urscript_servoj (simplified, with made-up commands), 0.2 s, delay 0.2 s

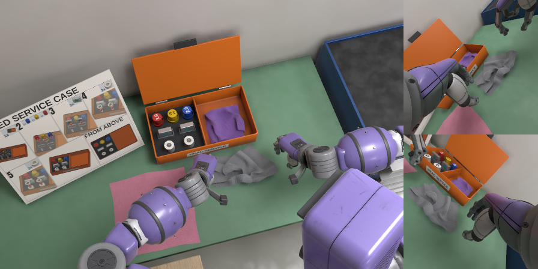R joints 92 54 -94 134 35 -78 83, 414 -126 102, 1 0 -100, 100 8 1, 36, tips 15 21 124, 23 72 125, 6 72 125, -10 40 66. L joints 117 53 -119 123 53 -41 52, 444 113 109, 0 -1 -100, -81 58 -1, 38, tips 15 -20 124, 21 -73 126, 4 -74 125, -12 -74 122. Torso joints 495. Base. Camera 69 255 1300, 39 -13 -91, -38 -93 -3
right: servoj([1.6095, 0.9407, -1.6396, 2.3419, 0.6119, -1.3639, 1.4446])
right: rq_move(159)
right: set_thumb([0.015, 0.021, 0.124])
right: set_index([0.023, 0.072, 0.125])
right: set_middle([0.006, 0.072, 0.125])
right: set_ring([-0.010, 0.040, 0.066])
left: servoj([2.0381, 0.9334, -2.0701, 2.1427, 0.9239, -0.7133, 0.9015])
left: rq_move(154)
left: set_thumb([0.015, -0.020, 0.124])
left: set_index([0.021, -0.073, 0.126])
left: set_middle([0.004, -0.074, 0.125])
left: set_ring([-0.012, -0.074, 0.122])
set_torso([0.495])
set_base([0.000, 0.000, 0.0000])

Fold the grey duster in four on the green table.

right: servoj([1.5812, 0.8589, -1.6842, 2.2967, 0.5437, -1.3561, 1.4793])
right: set_ring([-0.010, 0.040, 0.067])
left: servoj([1.9268, 0.8373, -2.0036, 2.1746, 0.6985, -0.9434, 1.2991])
left: rq_move(160)
left: set_thumb([0.015, -0.021, 0.124])
left: set_index([0.021, -0.073, 0.125])
left: set_middle([0.004, -0.072, 0.125])
left: set_ring([-0.012, -0.073, 0.122])
set_torso([0.494])
set_base([0.000, 0.000, 0.0002])
